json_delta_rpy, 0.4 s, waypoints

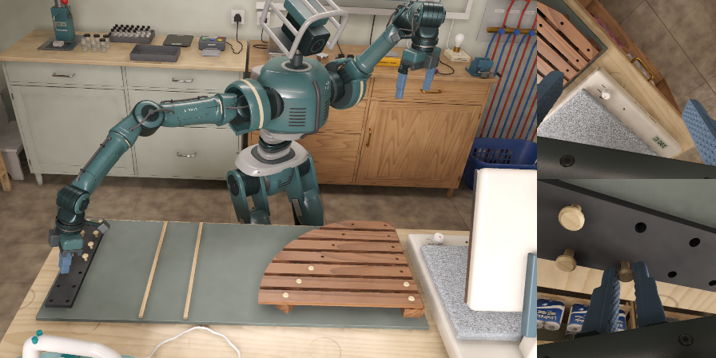R 142 -848 46, -3 -27 -96, 100 -8 -1, 15. L 414 117 451, 1 0 -100, 0 100 0, 110. Base. Camera 1175 -984 952, -66 52 -55, 59 81 5

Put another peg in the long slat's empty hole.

{"right": {"position": {"x": 0.1, "y": 2.1, "z": 29.8}, "rotation": {"roll": 0.1, "pitch": -0.5, "yaw": 0.5}, "grip": 0.00}, "left": {"position": {"x": 0.0, "y": -0.1, "z": 0.0}}, "base": {"forward": 0.0, "left": -0.2, "turn_left": 0.0}}
